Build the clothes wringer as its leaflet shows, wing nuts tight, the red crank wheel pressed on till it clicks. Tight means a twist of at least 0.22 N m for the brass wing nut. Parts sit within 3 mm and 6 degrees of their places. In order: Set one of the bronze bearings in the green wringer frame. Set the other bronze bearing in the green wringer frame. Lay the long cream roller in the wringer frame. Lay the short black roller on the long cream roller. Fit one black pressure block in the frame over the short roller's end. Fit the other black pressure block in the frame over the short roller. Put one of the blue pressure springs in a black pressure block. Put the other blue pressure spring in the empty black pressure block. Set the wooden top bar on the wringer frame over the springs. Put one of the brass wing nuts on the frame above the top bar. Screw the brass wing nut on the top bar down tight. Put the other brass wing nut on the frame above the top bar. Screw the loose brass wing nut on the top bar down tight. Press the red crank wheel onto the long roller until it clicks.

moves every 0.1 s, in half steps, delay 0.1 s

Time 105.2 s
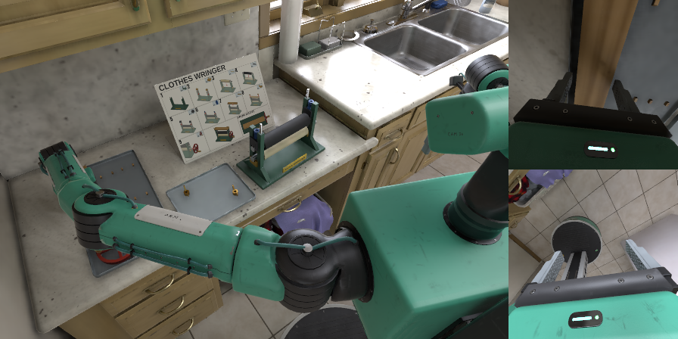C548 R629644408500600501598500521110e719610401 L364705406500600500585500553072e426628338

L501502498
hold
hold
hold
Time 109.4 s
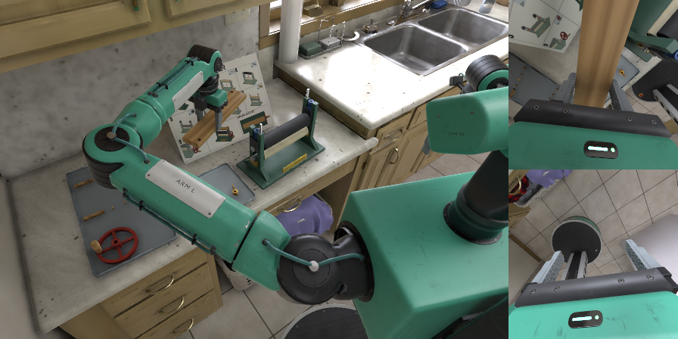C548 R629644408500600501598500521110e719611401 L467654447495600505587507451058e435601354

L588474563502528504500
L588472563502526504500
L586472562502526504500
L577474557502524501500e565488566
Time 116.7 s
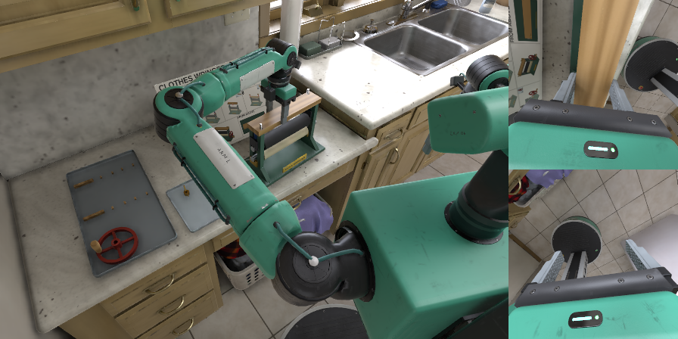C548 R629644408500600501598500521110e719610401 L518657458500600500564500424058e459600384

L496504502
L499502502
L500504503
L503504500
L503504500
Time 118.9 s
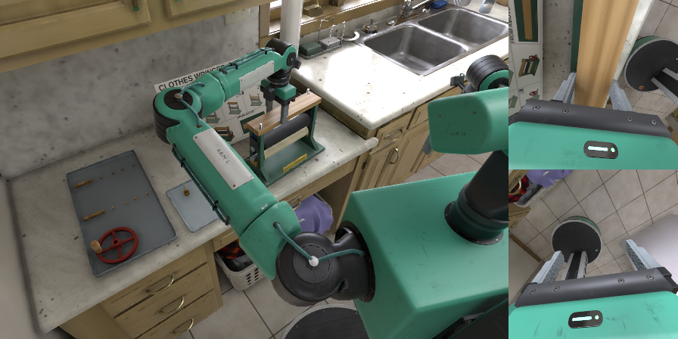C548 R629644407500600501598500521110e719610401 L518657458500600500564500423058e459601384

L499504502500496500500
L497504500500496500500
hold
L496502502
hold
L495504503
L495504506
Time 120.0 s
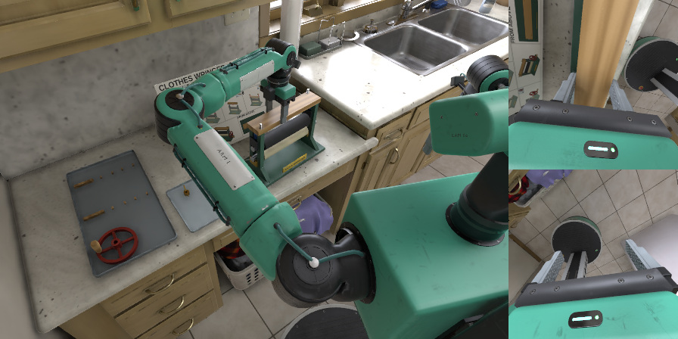C548 R629644407500600501598500521110e719610401 L518657458500600500564500423058e460601385

L496504499500502503500
L497502497500504503500
L497500495
L498498493500502503500
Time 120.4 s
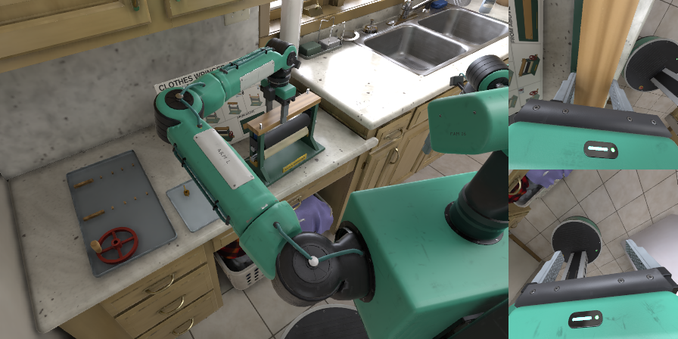C548 R629644408500600501598500521110e719610401 L518657458500600500564500423058e459601385

L498498493499496502500
L499498494500492500500
L498500496
L500502497
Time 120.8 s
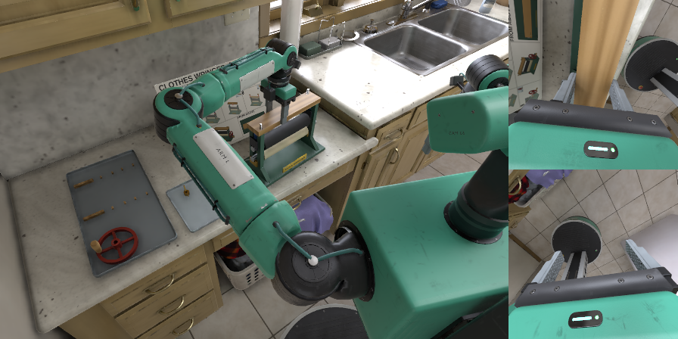C548 R629644408500600501598500521110e719610401 L518657458499600500565500424058e459601384

L500502500
L503502500
L504504501
L504504501
L506504502
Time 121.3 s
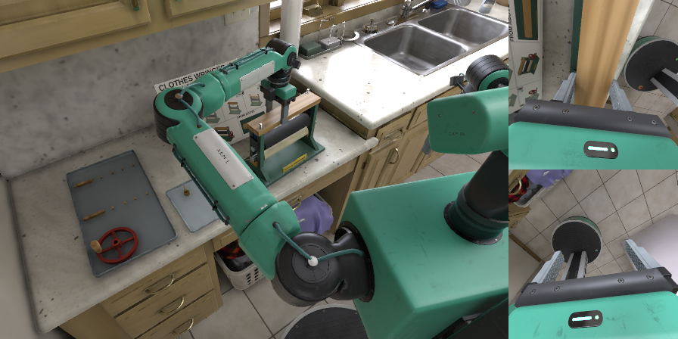C548 R629644408500600501598500521110e719610401 L518657458499600500565500424058e460601385

L509504502
L510502500
L511502499
hold
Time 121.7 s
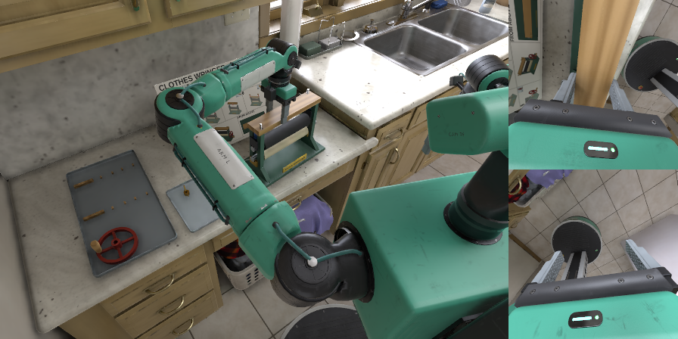C548 R629644407500600501598500521110e719610401 L518657458499600500565500424058e460601385

L510504498500502500500
L507502495500508500500
L503502497499510502500
L501502496499512502500
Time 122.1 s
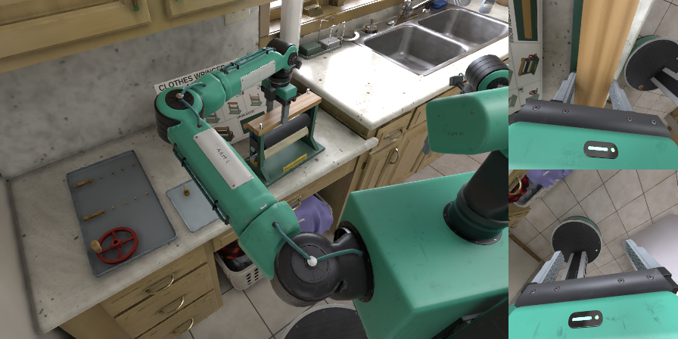C548 R629644408500600501598500521110e719610401 L518657458499600500564500424058e460601385

L501498496499504502500
L501496496500496500500
L498494496500494500500
L497498497500494500500
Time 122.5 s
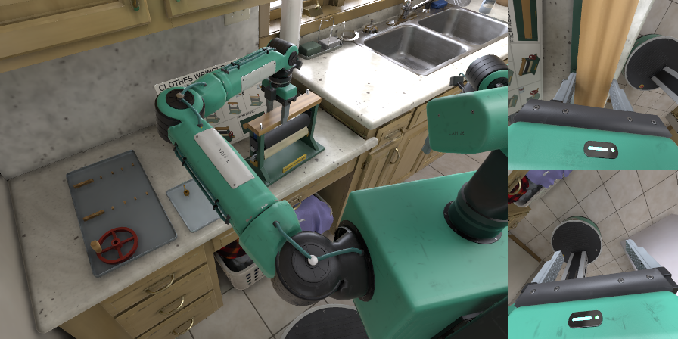C548 R629644408500600501598500521110e719610401 L518657458498600499564501423058e460601385

L497500497500498500500
L497504497500502500500
L497504497500508500500
L500504497500512500500
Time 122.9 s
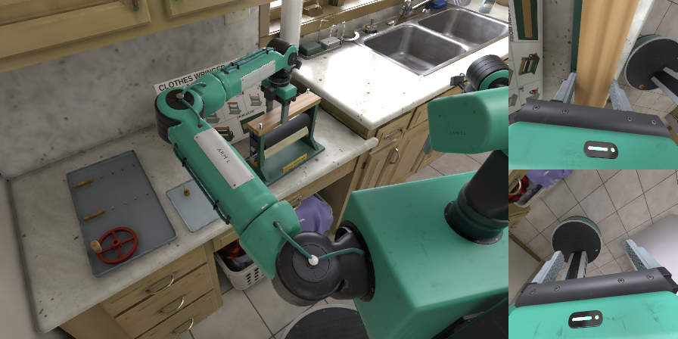C548 R629644408500600501598500521110e719610401 L518657458498600499564501423058e460601385

L500506497
L502506494
L502504491
hold
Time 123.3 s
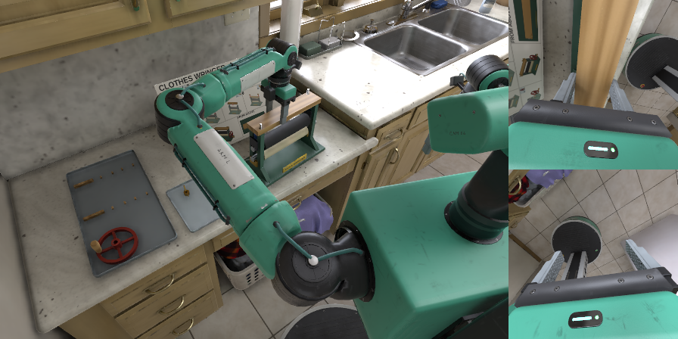C548 R629644408500600501598500521110e719610401 L518657458498600499563501422058e460602385

L503504490
L504504488
L503504484
L503502484
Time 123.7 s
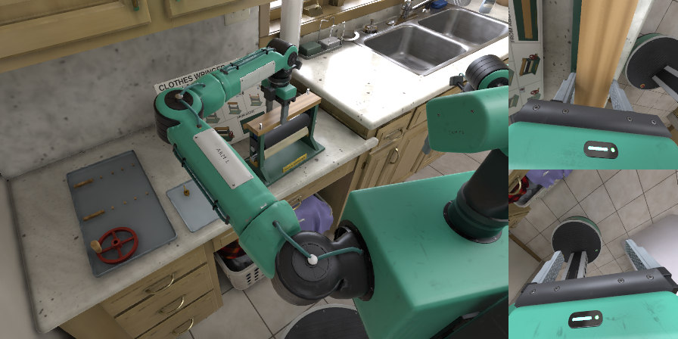C548 R629644408500600501598500521110e719610401 L518657458498600500563501423058e459602385

L502502488499498502500
L500502490499494502500
L501500496499492502500
L498496499500496500500
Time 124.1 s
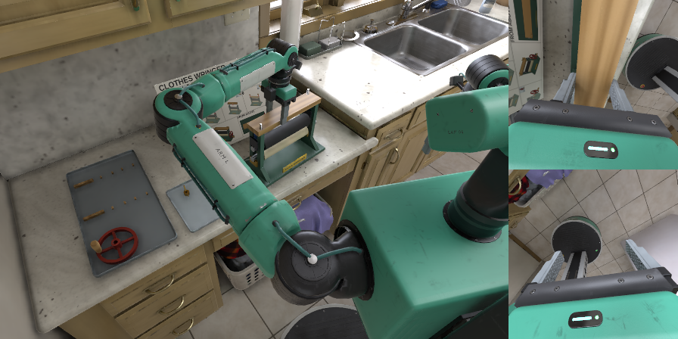C548 R629644408500600501598500521110e719610401 L518658458498600500564501423058e459602384

L497496503498504499500
L496500505498514499500
L497504503500518500500
L497506503
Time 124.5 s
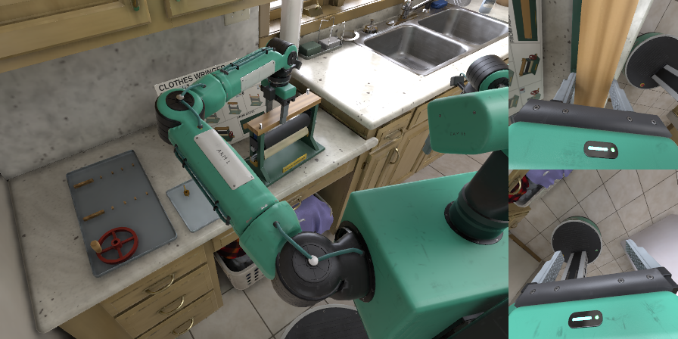C548 R629644407500600501598500521110e719610401 L518657458498600499562500422058e460602385

L497508500500504500500
L498506499500492500500
L500506497500488500500
L501506496
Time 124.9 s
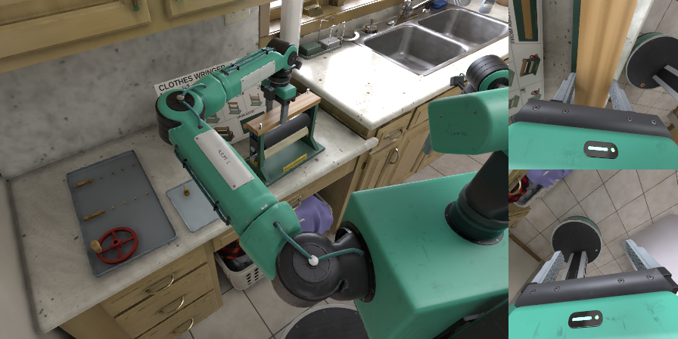C548 R629644408500600501598500521110e719610401 L518658458498600499563500423058e460603385

L497504497
L497504497500504500500
L497504497500510500500
L498504499500516500500
hold
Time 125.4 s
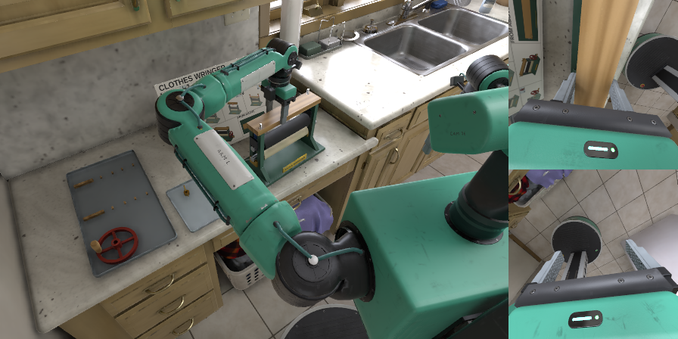C548 R629644408500600501598500521110e719610401 L518658458498600499563501422058e460603385

L495502496500512500500
L494502498500510500500
L493504497
L490504497
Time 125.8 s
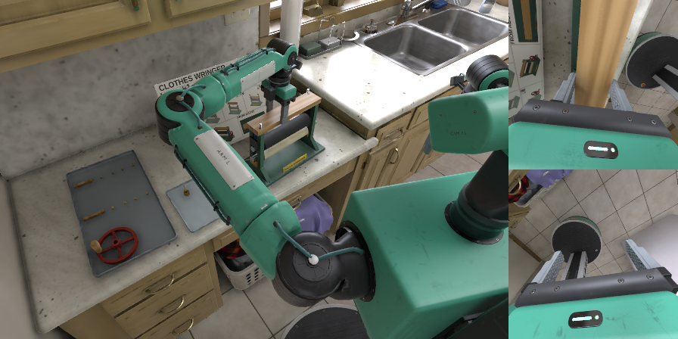C548 R630644408500600501598500521110e719610401 L518658458498600499562500422058e460603385

L488504498
L487504497
L483504496
L483502499500508500500
L486500499500498503500
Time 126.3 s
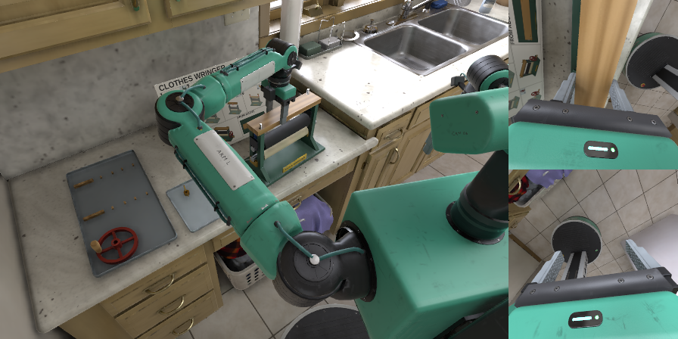C548 R630644408500600501598500521110e719610401 L518658458499600499562500422058e459603385

L490498500500490503500
L496496499
L500498497
L501502498500500503500
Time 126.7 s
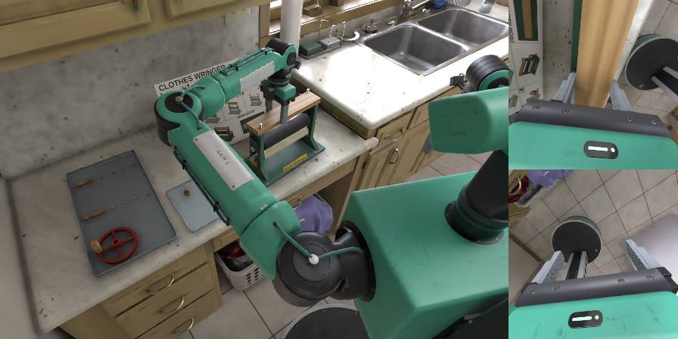C548 R629644408500600501598500521110e719610401 L517658458499600499564500423058e459603385

L503502497500508503500
L503502497499514502500
L501502498499514502500
L501504498500508500500
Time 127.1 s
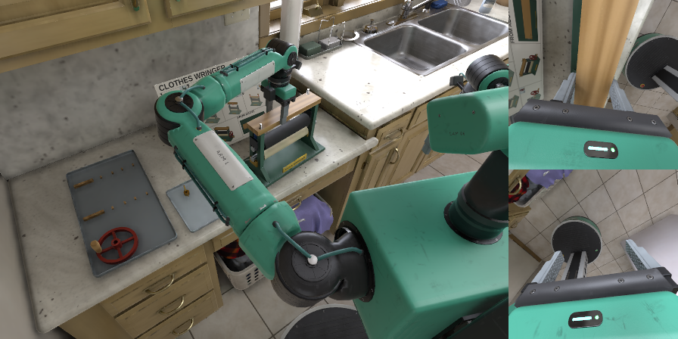C548 R629644408500600501598500521110e719610401 L518658458498600499563500422058e460603385

L500504497500498500500
L501502498500494500500
L500502500
L499504502
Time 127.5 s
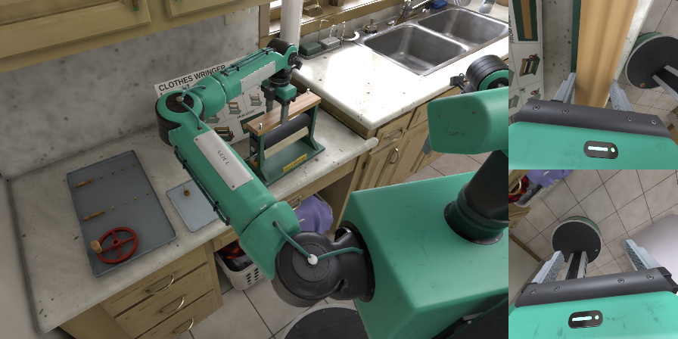C548 R629644408500600501598500521110e719610401 L518658458498600499563500423058e460604386

L496504502
L493504502
L493504505
L495504506
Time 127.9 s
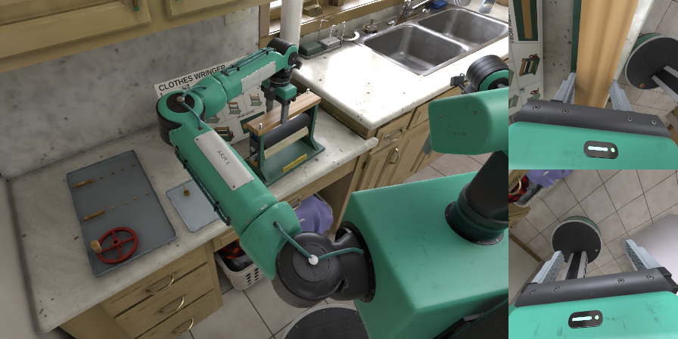C548 R629644407500600501598500521110e719610401 L518658458498600499563500423058e460604386

hold
hold
L495504503502502501500
L496504502500506500500
L497504497500510500500
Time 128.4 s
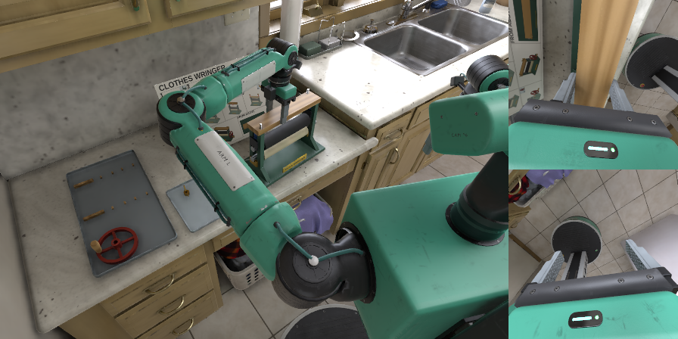C548 R629644407500600501598500521110e719610401 L518658458498600499563500423058e460604386

L498504493500508500500
L499504492502498501500
L499502492502494501500
L499502492
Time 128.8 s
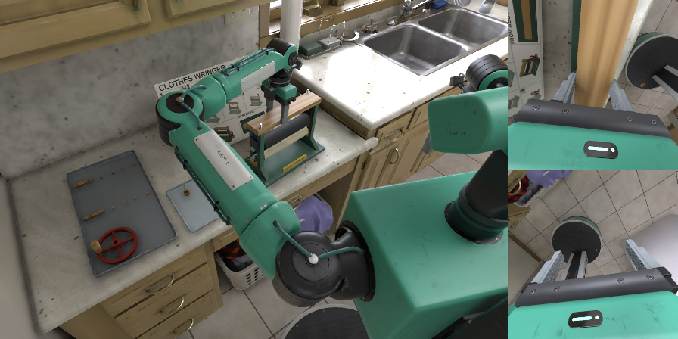C548 R629644408500600500598500521110e719610401 L518658458498600499563500422058e460604386

hold
L499502494500500500500
L501502496500504500500
hold
L501504496
L504504498
hold
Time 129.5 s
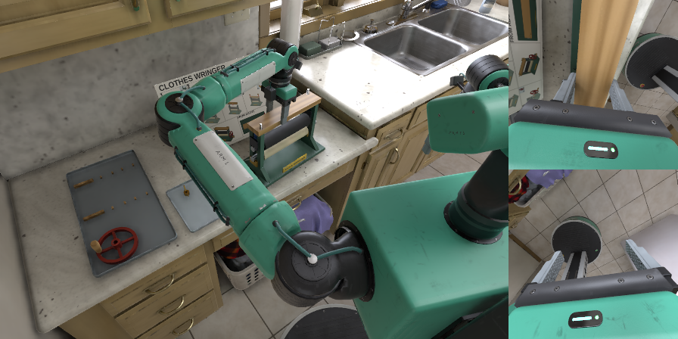C548 R629644408500600501598500521110e719610401 L518658458498600499563501423058e459604385

L506504499
L508504499
L511504499
hold
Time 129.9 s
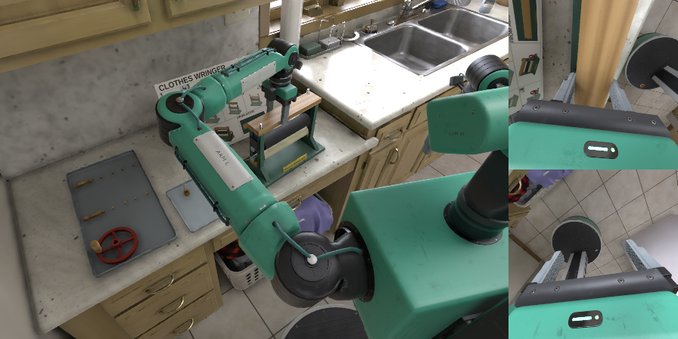C548 R629644408500600501598500521110e719610401 L518658458498600499563501423058e460604386

L513504497
L515504494
hold
L512502494
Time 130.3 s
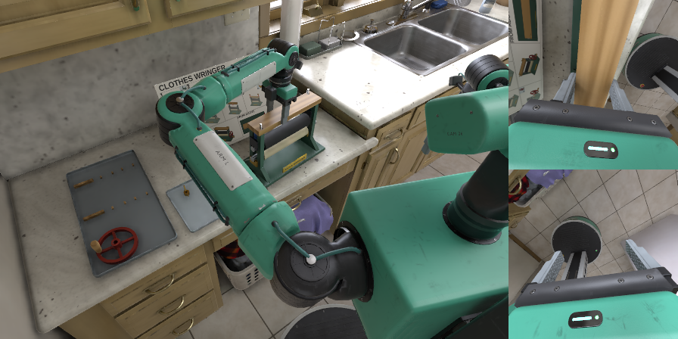C548 R629644408500600501598500521110e719610401 L518658458498600499563501423058e460604386

L508502493500500500500
L504502495
L500502497501498498500
L497502497
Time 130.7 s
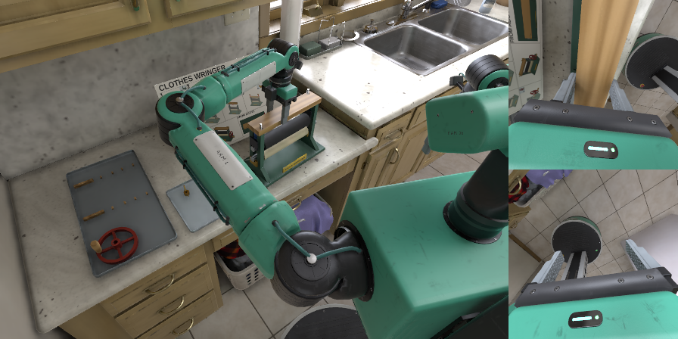C548 R629644408500600501598500521110e719610401 L518658458498600499563501423058e460604386

L496502499500500500500
L494502501500504500500
L494504501500508500500
hold
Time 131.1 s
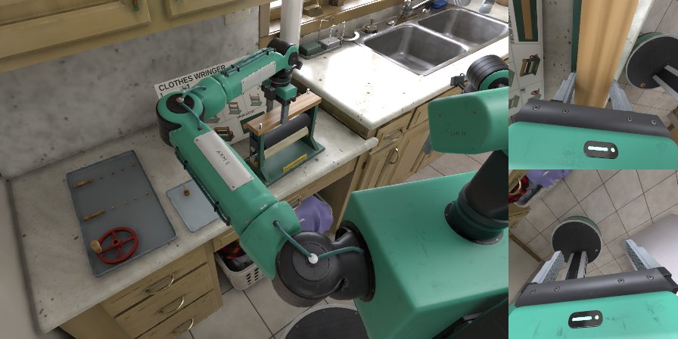C548 R630644408500600501598500521110e719610401 L518658458498600499563501422058e460604386

hold
L497504497500504500500
L497504495
L495504493
hold
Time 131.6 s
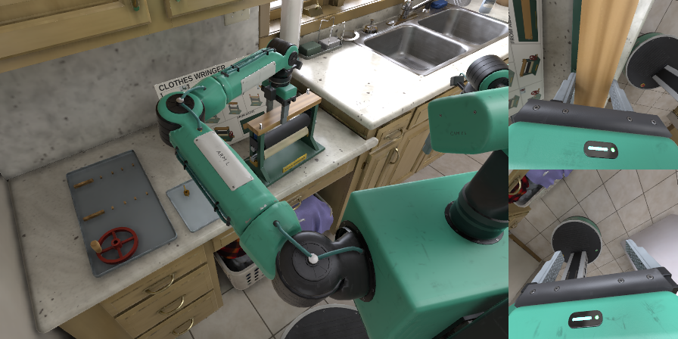C548 R629644408500600501598500521110e719610401 L518658458498600499563501422058e460605386

L494504495
hold
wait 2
L495504496500504500511
hold
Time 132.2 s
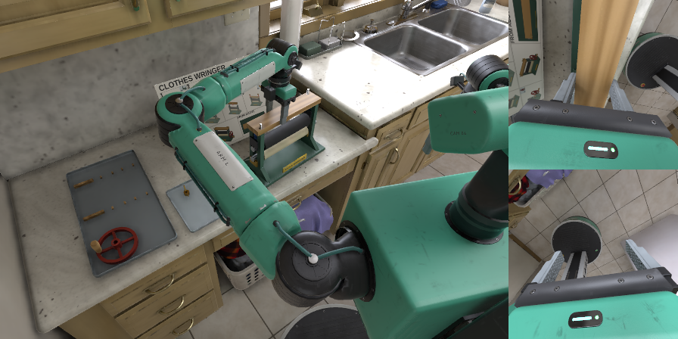C548 R629644408500600501598500521110e719610401 L518658458498600499563501422058e459605385

L497500497
L500488497
L499464494500500500500
L494444488500494500500
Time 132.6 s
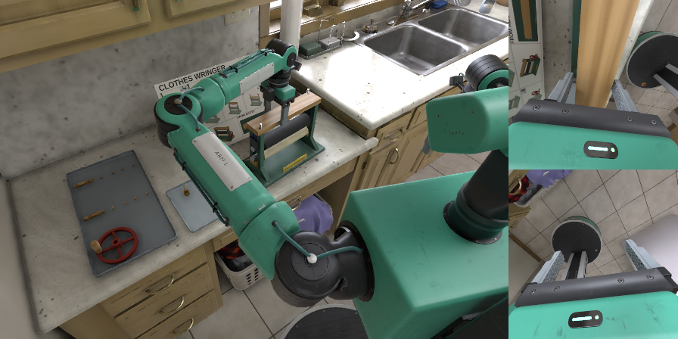C548 R629644408500600501598500521110e719610401 L517658458498600499562500421069e459605385

L478444470502482501500
L462460451503468500500
L452482438501462498500e449490448
L448498434501462498500e447496444
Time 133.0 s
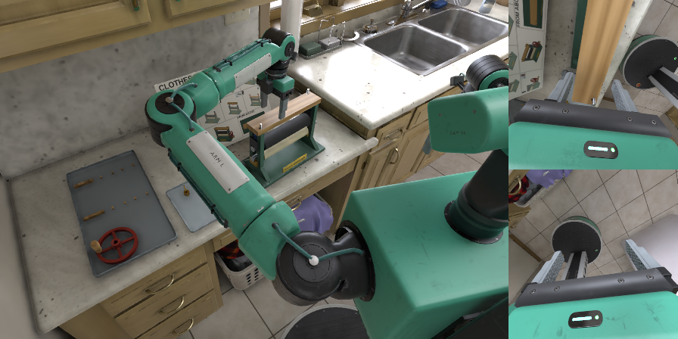C548 R629644408500600501598500521110e719610401 L513648453498600499571501430069e455601380

L449516436500462500500e449506443
L451528437500460500500
L453536441498460499500
L454544442498462499500
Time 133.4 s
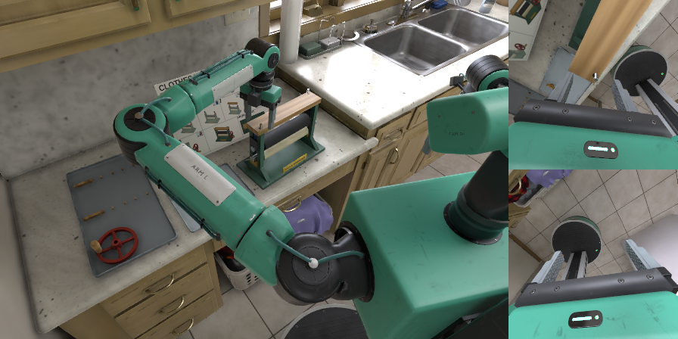C548 R629644408500600501598500521110e719611401 L503650440498600500588502452069e443601368

L458552448500462500500
L461558456500462500500
L466566462500462500500e473524460
L468570469500460500500
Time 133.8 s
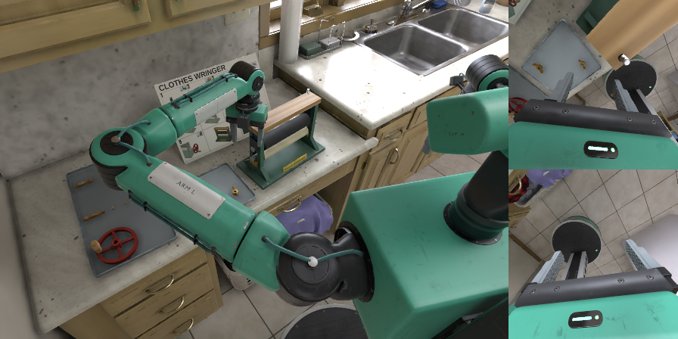C548 R629644408500600501598500521110e719611401 L494661429499600500598501479069e435607356

L472572474501460498500
L475576477501462498500
L477578481500462500500
L479578485500462500500
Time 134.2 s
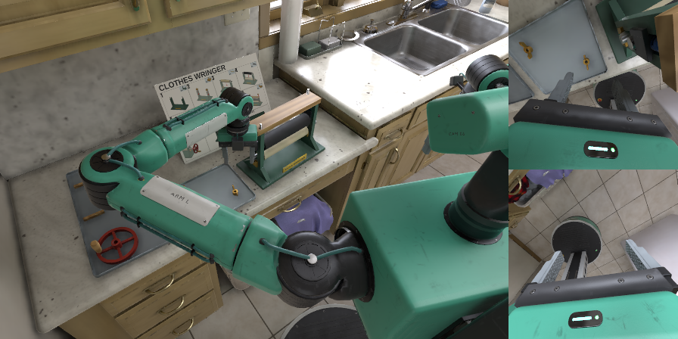C548 R629644408500600501598500521110e719610401 L487677424500600500600500507069e431613349

L482572488500464500500e495526493
L485564490500468500500e495520493
L489546494503478500500e500514500
L494532495503486500500
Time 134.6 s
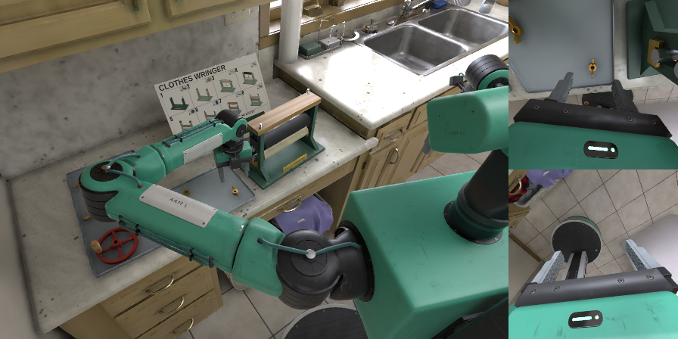C548 R629644408500600501598500521110e719610401 L483692422500600500594500533069e429619347

L498514496500492500500
hold
hold
L503520500502498501466
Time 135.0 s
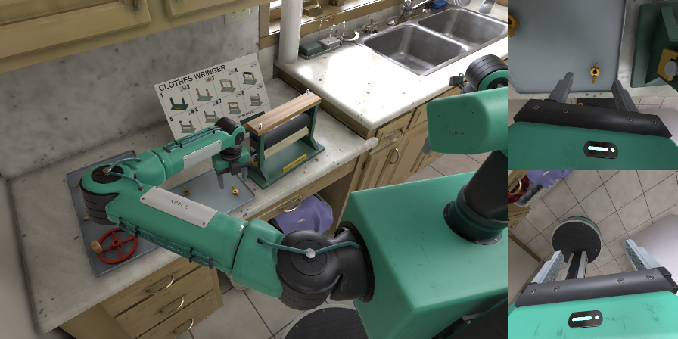C548 R629644408500600501598500521110e719610401 L482697421500600500592500540069e429620347

L504540501502494501500
L503552500
L503548500
L501538498
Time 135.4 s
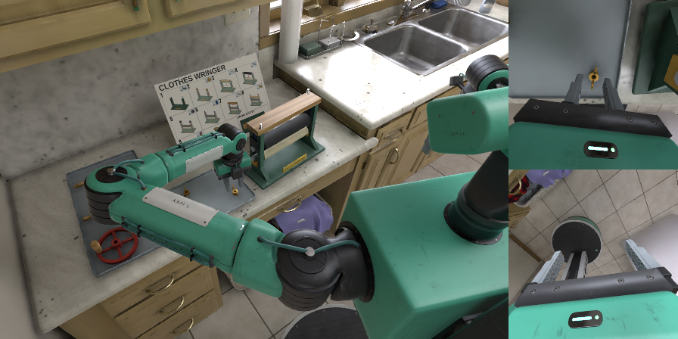C548 R629644408500600501598500521110e719610401 L483704422500600500591500542035e429623349

L501526498
L500514497
hold
hold
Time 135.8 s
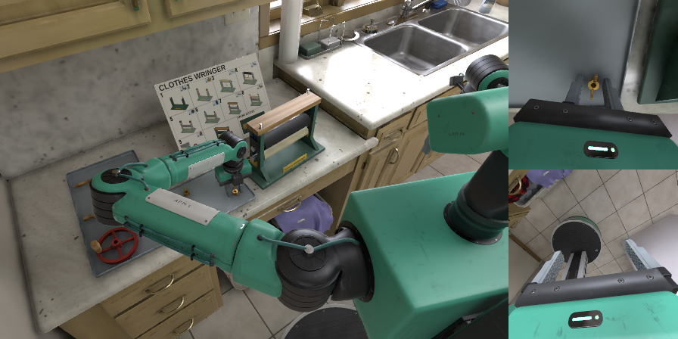C548 R629644408500600501598500521110e719610401 L483710422500600500591500542035e430626350

L500502497500500500465
hold
hold
hold
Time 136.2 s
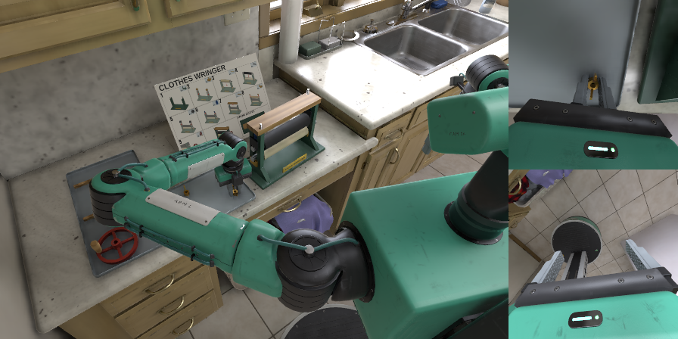C548 R629644408500600501598500521110e719610401 L483710422500600501591500542018e430626349

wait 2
L500470500500498500507
L500436500500494500500e499472494
L504404498500488500500e498460493
L509390495500480500500e498460490
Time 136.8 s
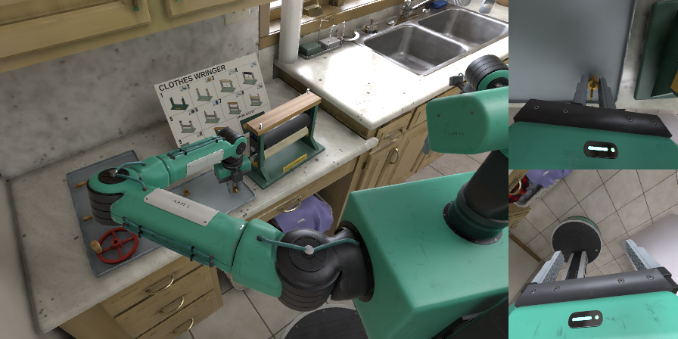C548 R629644408500600501598500521110e719611401 L483704422500600501590500544018e429623348

L515384494500476500500e501462496
L522388492500474500500e504464501
L534392489500474500500e510460510
L550398489498474499500e513456519
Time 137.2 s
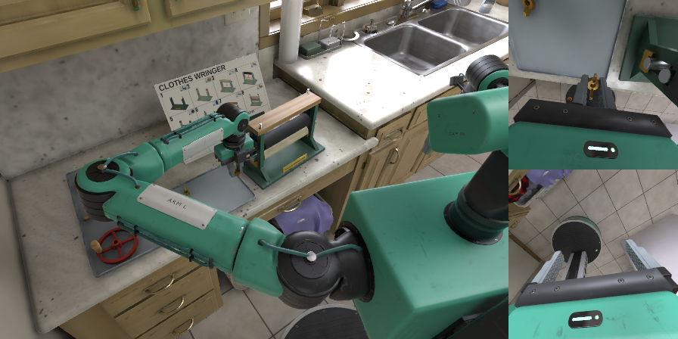C548 R629644408500600501598500521110e719610401 L486681421500600501582500558018e429615346

L566406502498476499500
L576416518500476500500
L579428536499474502500
L579436549500474500500
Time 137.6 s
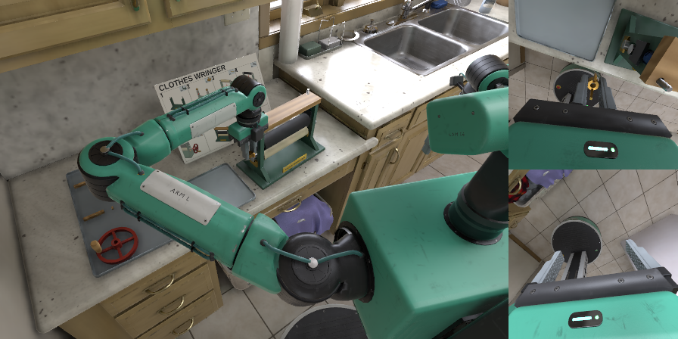C548 R629644408500600501598500521110e719610401 L498662421500600501570500572018e433606353

L579442559500476500500e562458579
L575448566500476500500e568458575
L572456576501474498500
L567468583503474500500
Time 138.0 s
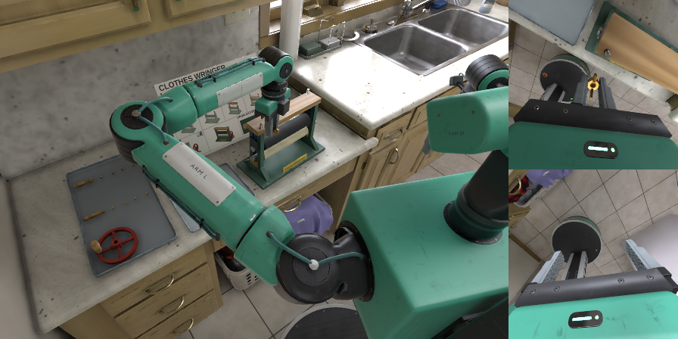C548 R629644408500600501598500521110e719610401 L515649433499600500555501583018e446597369

L561478590502476501500
L557486595502476501500
L553492600503474500500
L547496600503474500500e593502563
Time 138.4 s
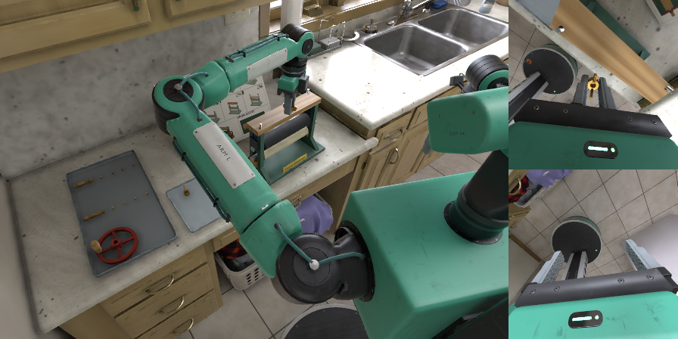C548 R629644408500600501598500521110e719610401 L528644452499600499539501592018e463594385

L544500605503476500500e603506560
L540504602503476500500e607512556
L536508596503478500500
L529508585503480500500
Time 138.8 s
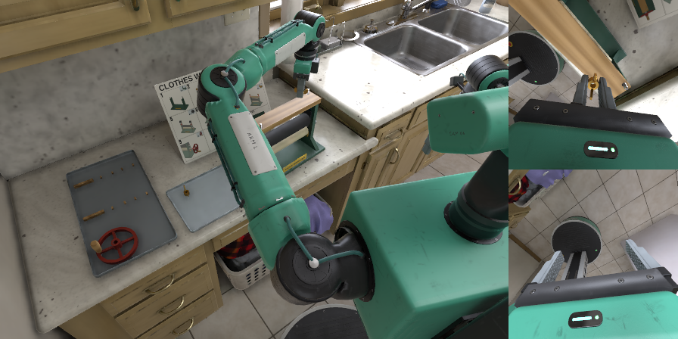C548 R629644408500600501598500521110e719610401 L539644474500600499521501598018e484595398

L519506562502484501500
L510504542503490503500
L502500520504496501500
L498500506503498500500
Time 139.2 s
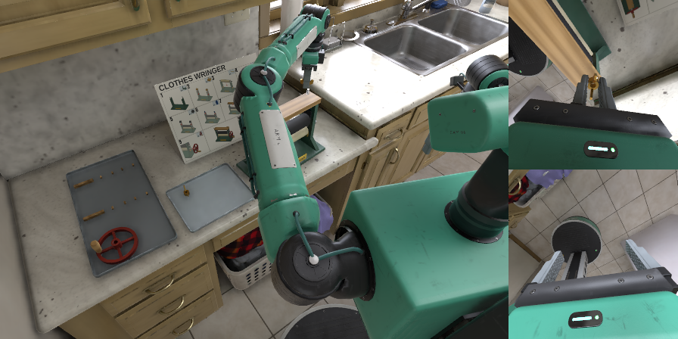C548 R629644408500600501598500521110e719610401 L544646488499600499509501600018e502599404

hold
hold
hold
hold
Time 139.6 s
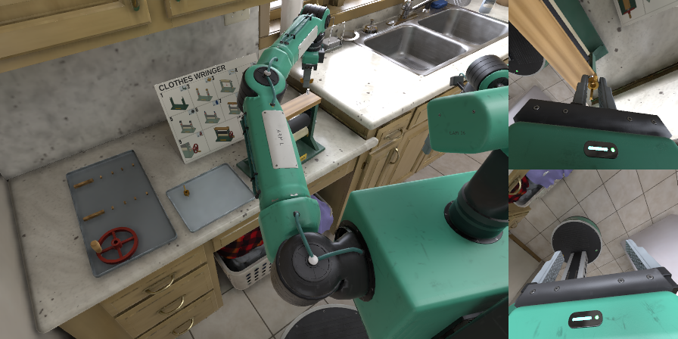C548 R629644408500600501598500521110e719610401 L544646489500600501509499600018e503599405

hold
L495498496
hold
hold
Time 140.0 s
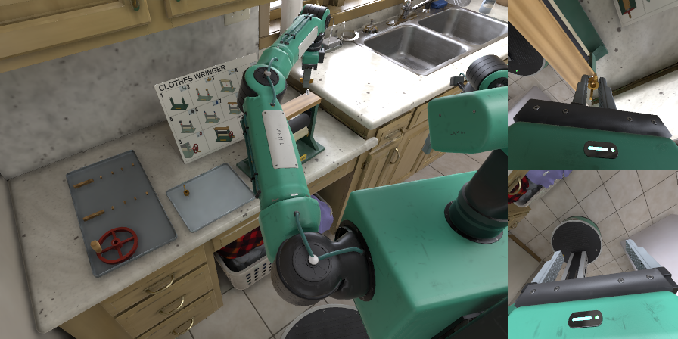C548 R629644408500600501598500521110e719610401 L544646490499600501509499600018e503599405

hold
L511504493
L520510491498500499500
L516514493
L504514495
